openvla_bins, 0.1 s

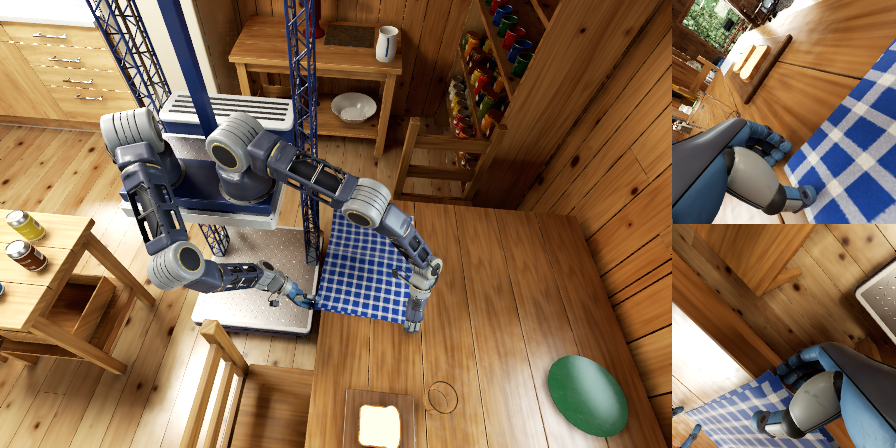R -61 268 1183, 98 17 -9, -3 59 81, 46, tips 13 10 104, 18 69 105, 3 68 105, -11 69 102. L 235 315 1144, -2 58 81, 20 -79 58, 44, tips 13 -11 104, 17 -67 105, 3 -68 105, -10 -68 102. Camera 1116, 2 -59 -81

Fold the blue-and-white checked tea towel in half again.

128 128 128 128 128 128 117 128 130 128 128 126 128 128 126 128 128 126 128 128 128 128 128 128 128 111 128 126 128 128 130 128 128 130 128 128 130 128
